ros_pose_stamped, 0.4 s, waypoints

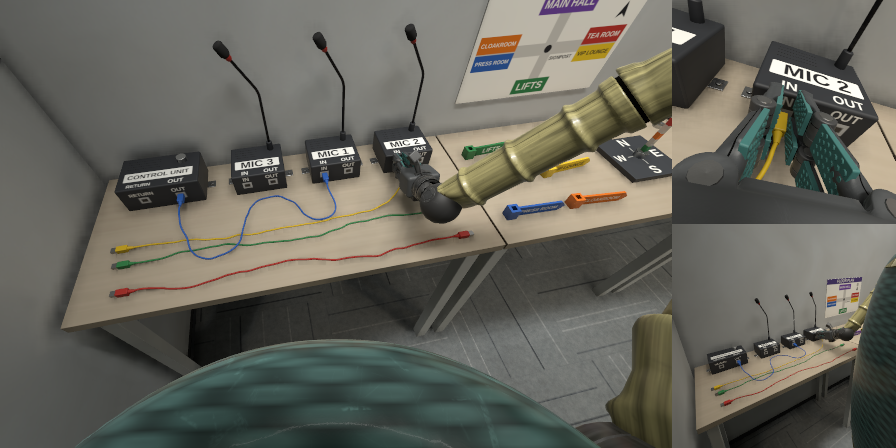R 777 -190 57, 93 18 -33, 19 -98 0, 14. Base. Camera 125 -2 634, 61 -1 -79, -1 -100 0
pose: {position: {x: 0.7774, y: -0.1901, z: 0.0573}, orientation: {x: -0.811, y: -0.077, z: -0.577, w: 0.057}}
gripper: {position: 0.0138}
base: {forward: 0.0000, left: 0.0000, turn_left: 0.000}

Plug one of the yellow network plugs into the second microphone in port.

pose: {position: {x: 0.7769, y: -0.1906, z: 0.0573}, orientation: {x: -0.809, y: -0.077, z: -0.580, w: 0.056}}
gripper: {position: 0.0300}
base: {forward: -0.0001, left: 0.0000, turn_left: 0.000}
